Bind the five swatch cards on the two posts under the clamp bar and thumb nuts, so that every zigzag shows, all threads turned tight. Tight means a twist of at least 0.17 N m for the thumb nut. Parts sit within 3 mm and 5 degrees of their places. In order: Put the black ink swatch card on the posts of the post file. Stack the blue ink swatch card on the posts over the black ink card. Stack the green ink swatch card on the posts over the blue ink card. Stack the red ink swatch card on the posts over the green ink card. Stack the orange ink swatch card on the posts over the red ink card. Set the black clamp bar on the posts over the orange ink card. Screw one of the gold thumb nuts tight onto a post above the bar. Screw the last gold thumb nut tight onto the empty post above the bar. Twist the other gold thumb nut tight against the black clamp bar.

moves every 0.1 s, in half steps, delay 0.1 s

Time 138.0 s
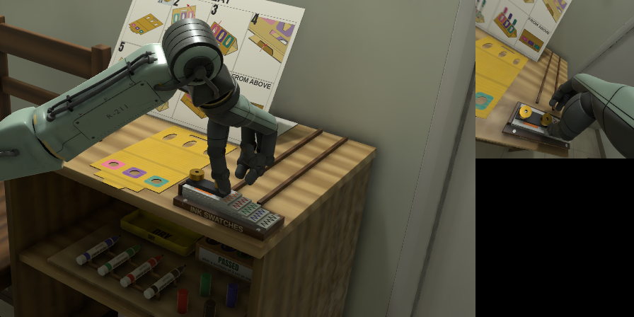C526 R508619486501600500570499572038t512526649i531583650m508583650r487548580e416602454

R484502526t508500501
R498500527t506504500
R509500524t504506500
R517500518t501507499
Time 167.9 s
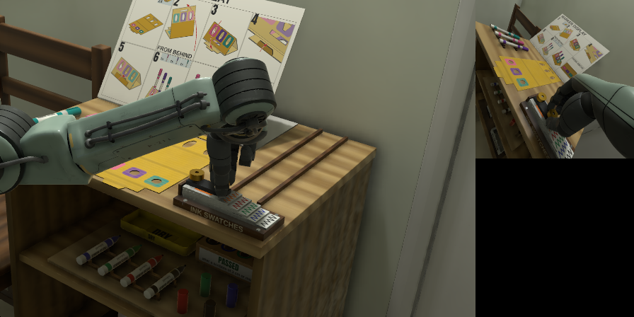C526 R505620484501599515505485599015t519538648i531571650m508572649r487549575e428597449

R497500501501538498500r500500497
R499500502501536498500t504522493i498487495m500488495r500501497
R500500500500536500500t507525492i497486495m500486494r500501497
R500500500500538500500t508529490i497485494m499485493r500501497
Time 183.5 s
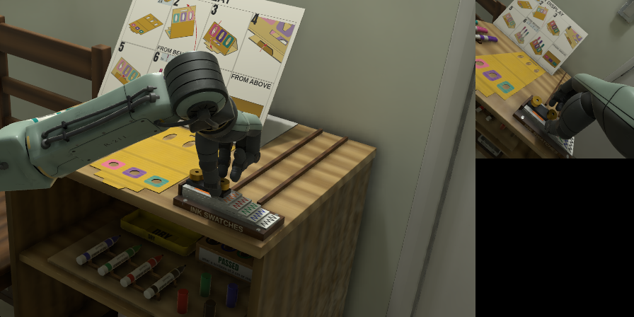C526 R504620484506599515536484592032t519530648i531582650m508582650r487548579e415602450

R501498498499464502500
R503502499499464502500
R502506501500464500500
R500506500500472500500
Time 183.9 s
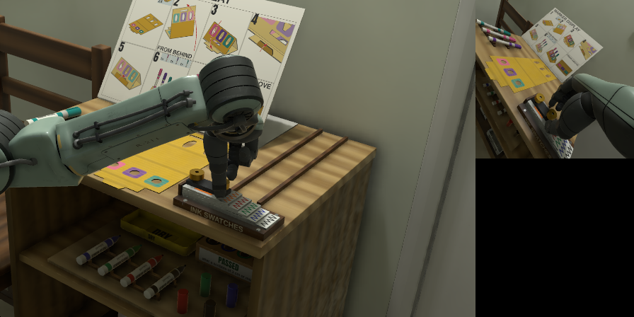C526 R505620484502599516509484598032t519530648i531582650m508582650r487548579e425599449

hold
hold
Rt500501500i500497500m500499500
Rt500504500i499494500m500496500
R499500502m500496500
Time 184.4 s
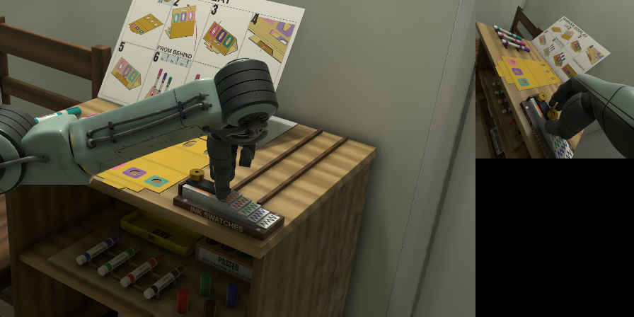C526 R505620484501599516500484599032t519531648i531581650m508582650r487548579e428597449

Rt500504500i500494499m500496500
Rt500501500i500494500m500496500
Rt500499500i500495500m500496500
Ri500496500m500496500
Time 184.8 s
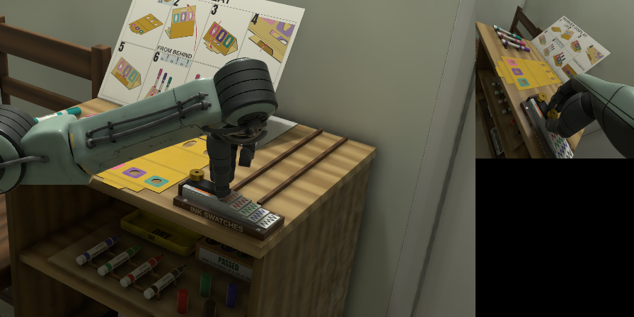C526 R504620484501599516500484599022t519534649i531574650m508577650r487548579e428597449

Ri500500499m500495500
Rm500495500
Rt501506499i499496499m500498499
Rt502518495i498490497m499493496r500500497
Rt503530490i497484495m499488493r500500496
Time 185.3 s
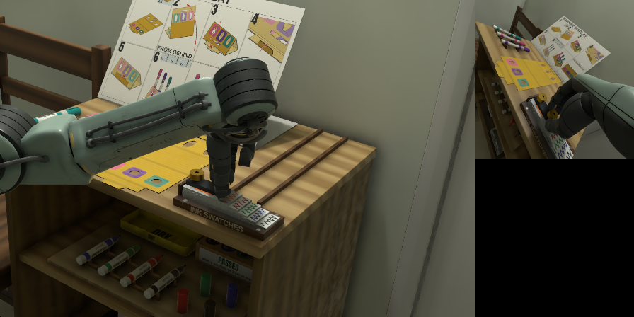C526 R504620484501599516500484599020t519533648i531572650m508573650r487548579e428597449

Rt502524492i498487496m499489495
Rt501521494m500490496r500500496
R500498500500502500500
R500498500500514500500r500500497
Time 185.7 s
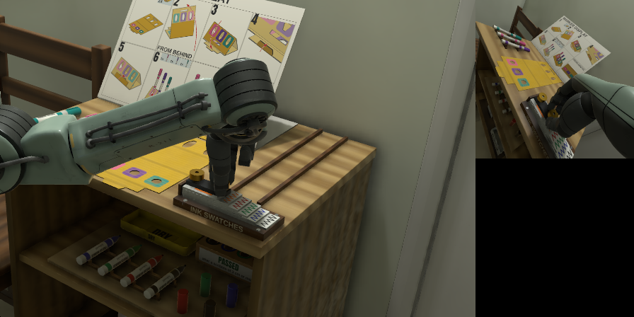C526 R504620484500599516501484599015t520537648i531570650m507572649r487548575e428597449

R500500500500528500500t502524492i497487495m500488495r500501497
R500500500500536500500t502521493i498488495m500490495r500501497
R500500500501538498500t503524492i497487495m499488495r500501497
R500500500501538498500t505527490i497486494m499486493r500501497
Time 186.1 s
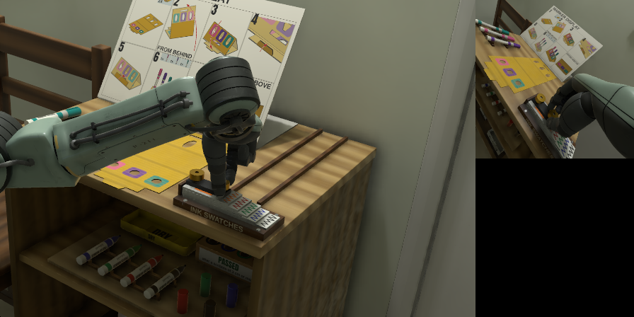C526 R504620484503599515518485597015t518537648i531569650m508573650r487549571e422600449

R501498498500536500500t507530488i496485494m499484492
R503498499500536500500m499484492r500501498
R503498499501538498500t510529489r499502499
R501498498501538498500m498483492
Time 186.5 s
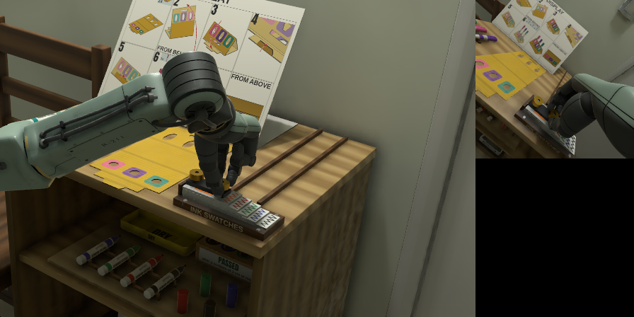C526 R504620484507599514544485589014t514538647i531569649m509573650r487550568e413603450

R500498500501538498500
R500500500500538500500
R500500500498538499500t514529489i497484493
R500500500498538499500
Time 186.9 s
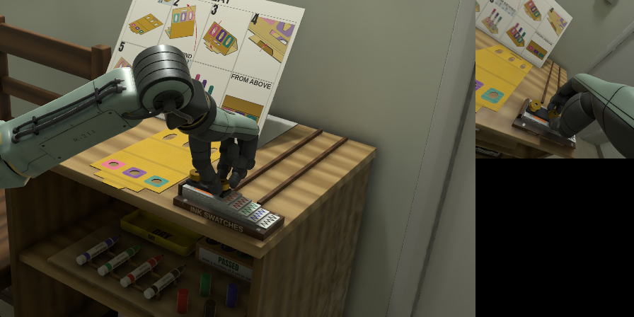C526 R504620484510599512566484573013t512539647i531569649m508572650r486552567e404605451

R500500500500538500500t517529489
R501500498500538500500
R503498499501536498500
R504498498501524498500
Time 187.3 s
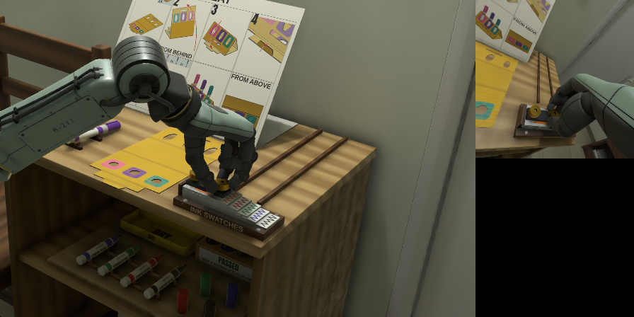C526 R504620485513599508584485552013t518539647i532567649m508574650r486552567e397607452

hold
R502498497
hold
Rt509522493i497489496m499486494
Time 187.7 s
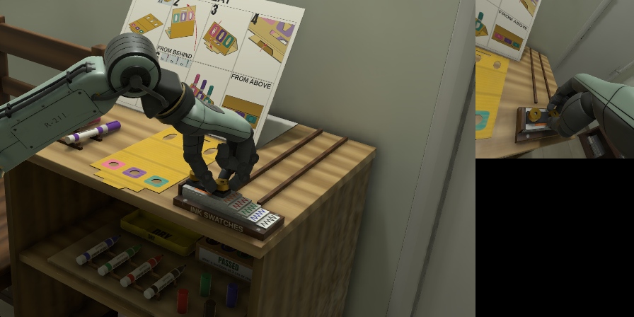C526 R504620485514599507589484544013t518539647i532567649m508574650r486552567e395607453

Rt503508498i499496499m500495498
R502496497t500499500i500501500m501500500
Rm500501500
R502496497500498500500t501499500
R502496497500486500500i499500499m499501499
R501498498500470500500t500498499i499501499m500503499
